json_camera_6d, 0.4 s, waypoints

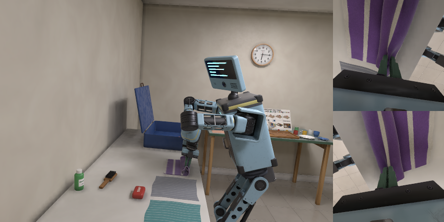R 155 346 1781, -22 96 17, -97 -23 4, 3. L 139 374 1607, -21 96 16, 98 22 -4, 8. Base. Camera 662, 6 -99 -16
{"right": {"position": [0.155, 0.346, 1.781], "rotation": [-0.076, 0.154, -0.985, -0.973, -0.227, 0.039], "gripper": 0.003}, "left": {"position": [0.139, 0.374, 1.607], "rotation": [0.070, -0.151, 0.986, 0.976, 0.216, -0.036], "gripper": 0.008}, "base": [0.000, 0.000, 0.000]}

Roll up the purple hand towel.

{"right": {"position": [0.130, 0.345, 1.784], "rotation": [-0.077, 0.151, -0.986, -0.993, 0.081, 0.090], "gripper": 0.000}, "left": {"position": [0.115, 0.372, 1.609], "rotation": [0.071, -0.152, 0.986, 0.992, -0.095, -0.086], "gripper": 0.005}, "base": [0.000, 0.000, 0.000]}
